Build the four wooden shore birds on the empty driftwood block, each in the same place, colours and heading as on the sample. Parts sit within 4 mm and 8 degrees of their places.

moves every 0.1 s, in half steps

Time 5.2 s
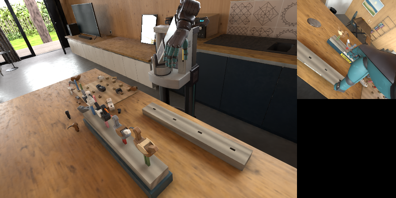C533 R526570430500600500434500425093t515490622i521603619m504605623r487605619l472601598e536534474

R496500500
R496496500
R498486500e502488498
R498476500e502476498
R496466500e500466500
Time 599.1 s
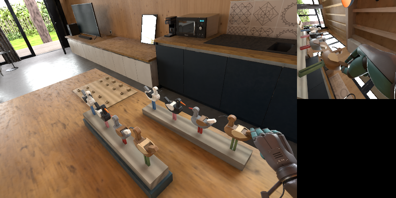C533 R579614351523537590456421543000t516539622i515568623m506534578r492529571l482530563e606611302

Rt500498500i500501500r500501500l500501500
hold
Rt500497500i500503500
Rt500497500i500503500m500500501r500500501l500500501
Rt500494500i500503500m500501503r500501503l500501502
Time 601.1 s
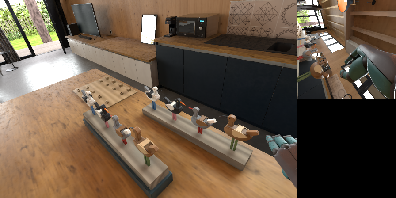C533 R573596326523537590456421543010t515527622i515568623m507536587r492532578l482532570e600596279

R500500500
hold
hold
R500500502
hold
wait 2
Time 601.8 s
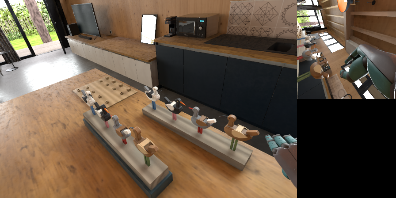C533 R573596326523537590456421543010t515527622i515568623m507536587r492532578l482532570e600596279

hold
hold
hold
hold
hold
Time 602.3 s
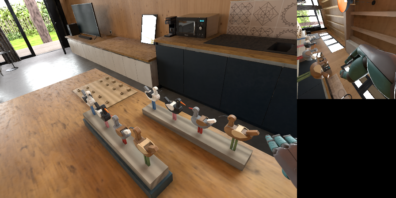C533 R573596326523537590456421543010t515527622i515568623m507536587r492532578l482532570e600596279

done
